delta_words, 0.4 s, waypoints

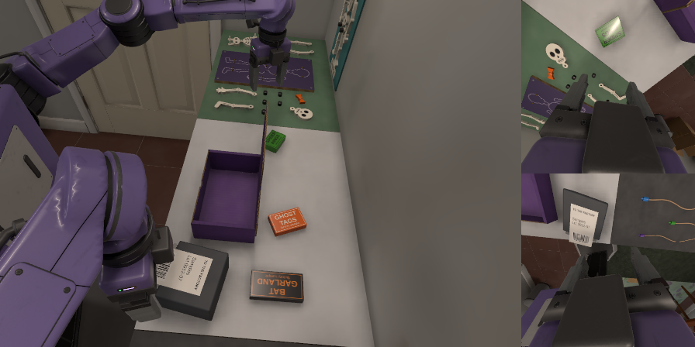R -125 432 149, 0 100 0, 24 0 -97, 80. L 56 488 734, 0 100 0, -91 0 -42, 72. Base. Camera 669, 6 77 63, 100 -8 0

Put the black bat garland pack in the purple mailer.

R left 2 tipaway 0 L up 2 tipaway 0 B550500500
